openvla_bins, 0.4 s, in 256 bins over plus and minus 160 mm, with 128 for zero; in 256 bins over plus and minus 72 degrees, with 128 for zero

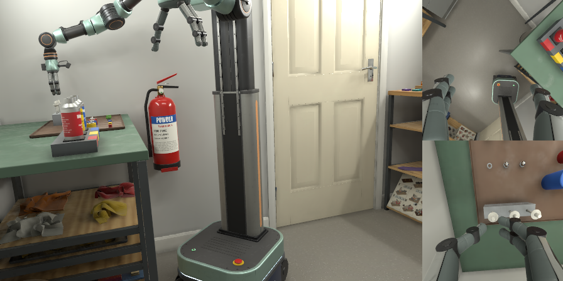R -732 -233 1630, 10 98 17, 28 14 -95, 20, tips 0 -19 145, 12 17 146, -12 18 147. L -86 -247 869, 6 98 20, -84 -6 55, 126, tips 0 75 145, 12 -74 147, -12 -74 147. Base. Camera 1058, -6 -98 -20

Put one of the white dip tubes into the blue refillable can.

128 136 131 128 128 128 39 128 128 128 128 128 128 128 128 128 128 128 128 128 128 128 255 128 128 128 128 128 128 128 128 128 128 128 128
